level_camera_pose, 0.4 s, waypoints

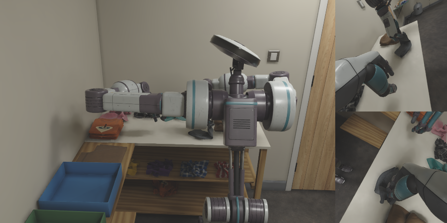R 263 910 1874, 52 85 -10, -83 53 16, 0, tips 21 49 154, 32 62 155, 5 63 155. L -58 884 1880, 0 100 -2, -88 -1 -47, 30, tips 21 -33 153, 30 -83 155, 6 -83 155. Base. Camera 1815, 0 41 91, 100 0 0
R566728719552585490417553516000t500500500i500500500m500500500 L486721720500600498412499453030t500500500i500500500m500500500 B500500500

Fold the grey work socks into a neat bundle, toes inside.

R558730721561577481427564522000t504535484i497479489m501488493 L486721720500600498412499453031
